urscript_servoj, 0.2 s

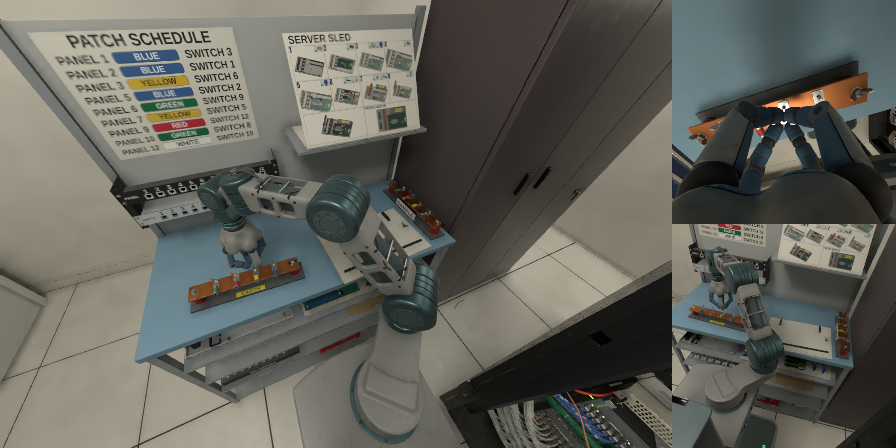R joints 41 -88 33 72 -1 75 -158, 493 232 109, 0 0 -100, -90 -44 0, 8, tips 0 -12 157, 13 0 157, 0 14 157, -15 0 157. Torso joints 549. Base. Camera 16 134 675, 67 -25 -70, -35 -94 0
servoj([0.7125, -1.5437, 0.5779, 1.2585, -0.0178, 1.3045, -2.7489])
rq_move(243)
set_thumb([0.000, -0.012, 0.157])
set_index([0.013, 0.000, 0.157])
set_middle([0.000, 0.014, 0.157])
set_ring([-0.015, 0.000, 0.157])
set_torso([0.549])
set_base([0.000, 0.000, 0.0000])

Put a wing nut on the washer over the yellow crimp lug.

servoj([0.7279, -1.5573, 0.5957, 1.2850, -0.0149, 1.2601, -2.8584])
rq_move(255)
set_thumb([0.000, -0.010, 0.156])
set_index([0.008, 0.000, 0.154])
set_middle([0.000, 0.011, 0.155])
set_ring([-0.010, 0.000, 0.155])
set_base([0.000, 0.000, -0.0002])
